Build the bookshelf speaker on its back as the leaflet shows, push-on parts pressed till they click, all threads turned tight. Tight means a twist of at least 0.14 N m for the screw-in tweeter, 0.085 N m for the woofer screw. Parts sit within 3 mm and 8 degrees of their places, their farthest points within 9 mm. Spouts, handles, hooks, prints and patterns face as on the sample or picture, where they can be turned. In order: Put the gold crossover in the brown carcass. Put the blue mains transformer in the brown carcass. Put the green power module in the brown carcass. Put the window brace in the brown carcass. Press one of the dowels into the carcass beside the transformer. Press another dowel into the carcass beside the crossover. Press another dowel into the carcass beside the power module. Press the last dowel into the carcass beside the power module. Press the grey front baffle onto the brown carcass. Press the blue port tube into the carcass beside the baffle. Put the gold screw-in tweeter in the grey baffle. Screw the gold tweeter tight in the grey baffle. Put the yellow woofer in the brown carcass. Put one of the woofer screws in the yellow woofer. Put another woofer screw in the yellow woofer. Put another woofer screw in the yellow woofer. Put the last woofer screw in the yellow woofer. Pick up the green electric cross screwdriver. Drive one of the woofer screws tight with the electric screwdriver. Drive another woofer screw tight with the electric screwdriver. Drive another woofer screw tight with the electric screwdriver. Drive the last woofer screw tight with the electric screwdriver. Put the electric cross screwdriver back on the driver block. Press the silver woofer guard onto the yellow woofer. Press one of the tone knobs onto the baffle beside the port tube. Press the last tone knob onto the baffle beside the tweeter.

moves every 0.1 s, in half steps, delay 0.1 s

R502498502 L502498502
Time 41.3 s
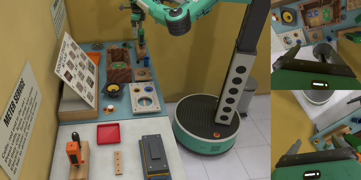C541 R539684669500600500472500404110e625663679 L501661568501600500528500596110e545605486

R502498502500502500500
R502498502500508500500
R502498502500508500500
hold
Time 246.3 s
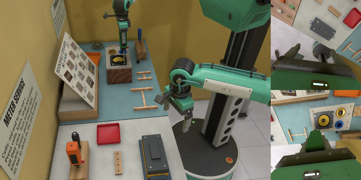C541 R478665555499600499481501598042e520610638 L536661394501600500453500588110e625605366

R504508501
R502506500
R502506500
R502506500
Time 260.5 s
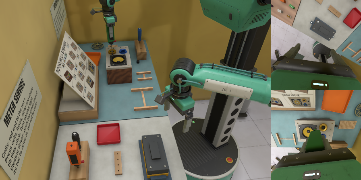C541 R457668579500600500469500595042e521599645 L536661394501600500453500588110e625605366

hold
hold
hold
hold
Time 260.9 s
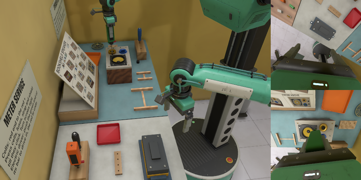C541 R457669579500600500469500595042e521599645 L536661394501600500453500588110e625605366

hold
hold
hold
hold
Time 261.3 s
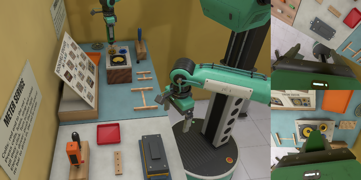C541 R457669579500600500468500595042e521599645 L536661394501600500453500588110e625605366

hold
hold
hold
hold
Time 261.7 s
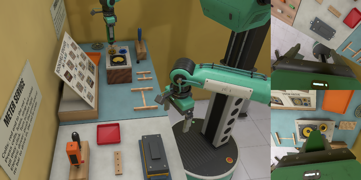C541 R457669579499600500467500595042e521599645 L536661394501600500453500588110e625605366

R504504501498496502500
R504496501498490502500
R502492500500492500500
R502488500500496500500
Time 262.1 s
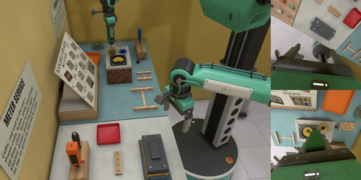C541 R457669579499600500464500593042e522598646 L536661394501600500453500588110e625605366

hold
hold
hold
hold
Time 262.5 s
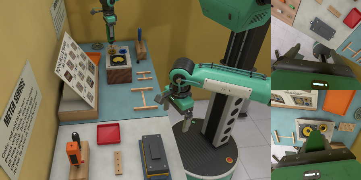C541 R457668579499600500462500593042e522598646 L536661394501600500453500588110e625605366

R502478502
R505462503500502500500
R518462515500504500500
R533470530500506500500
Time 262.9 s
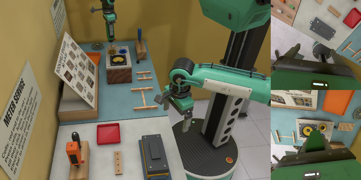C541 R457664580499600500463500593042e522596647 L536661394501600500453500588110e625605366

R552486552500508502500
R571500570500508500500
R581506578500510500500
R581508580500510500500
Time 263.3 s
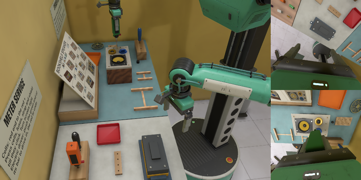C541 R467662590499600500468500595042e528574655 L536661394501600500453500588110e625605366

R581508580500510498500
R579508581502512498500
R579510581502512500500
R581516580500510500500
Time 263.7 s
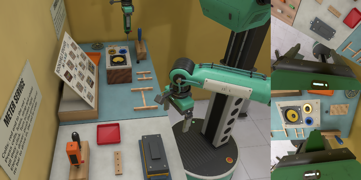C541 R484664608499600500476500597042e532542653 L536661394501600500453500588110e625605366

R579526577500510500500
R571538570500510500500
R555554553502510500500
R536562535502508500500
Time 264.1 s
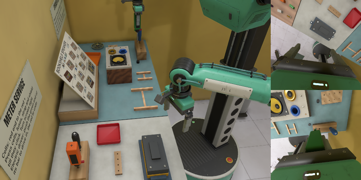C541 R500671625498600499484500599042e534533651 L536661394501600500453500588110e625605366

R518554518500506500500
R510538506500504500500
R506516499
R503500497
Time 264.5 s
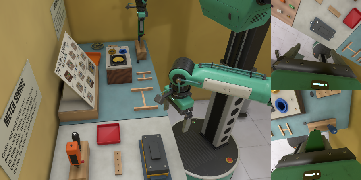C541 R505683631499600500488500599042e532542653 L536661394501600500453500588110e625605366

hold
hold
hold
hold
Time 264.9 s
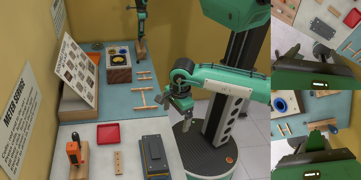C541 R505684631499600500489500599042e532543654 L536661394501600500453500588110e625605366

R504504499
R504510499
R504514499
R502514500
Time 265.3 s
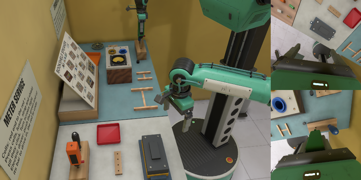C541 R505686631499600500489500599042e532544654 L536661394501600500453500588110e625605366

hold
hold
R503496497
hold
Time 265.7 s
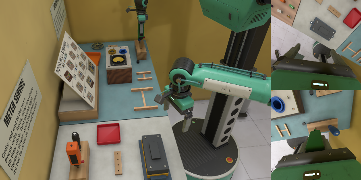C541 R505688631499600500489500599042e531547654 L536661394501600500453500588110e625605366

hold
R502516500
R502536500
R504560501
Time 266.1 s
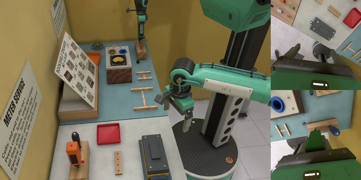C541 R505688630499600500488499599042e531547655 L536661394501600500453500588110e625605366

R503584503
R493506508500500498500
R489480507
hold
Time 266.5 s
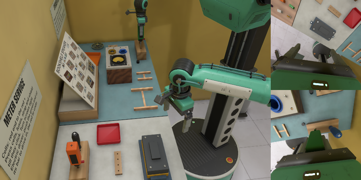C541 R504690631500600501488499599042e531551655 L535661395501600500453500588110e624606366

hold
R506488499503500503500
hold
R502498502
